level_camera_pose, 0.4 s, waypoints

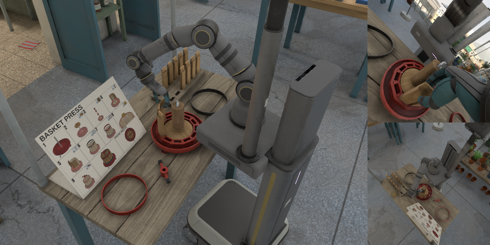R -100 942 1076, -1 100 1, 84 1 -54, 27, tips 13 20 104, 18 59 105, 4 60 105. Base. Camera 1108, 0 70 71, 100 0 0
R475736519499600501584501446027t500500500i500500500m500500500 B500500500

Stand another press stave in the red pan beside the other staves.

R475726529500600500549500413028t500499501i500499500
